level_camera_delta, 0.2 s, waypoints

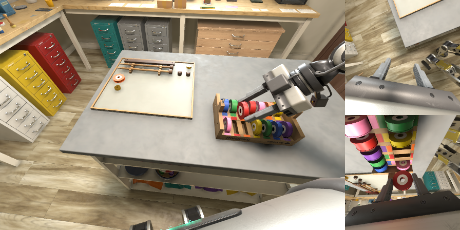R 209 309 263, -59 80 7, 3 11 -99, 51. L -389 211 132, 7 94 34, 76 17 -63, 61. Base. Head -14 52. Camera 428, 0 79 62, 100 0 0

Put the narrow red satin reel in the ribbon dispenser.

R509536498490512510494 L500500500500499500500 B500500500
